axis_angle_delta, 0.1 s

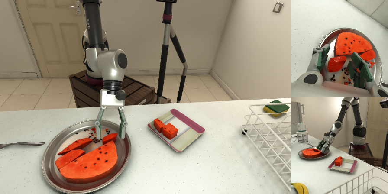R 597 381 969, 51 40 -76, 74 -65 16, 64. Camera 843 691 1412, -66 -46 -60, -61 79 5

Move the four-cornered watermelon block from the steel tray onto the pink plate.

position: 0.2 0.1 -1.0; rotation: 0.92 0.01 0.39 0.1
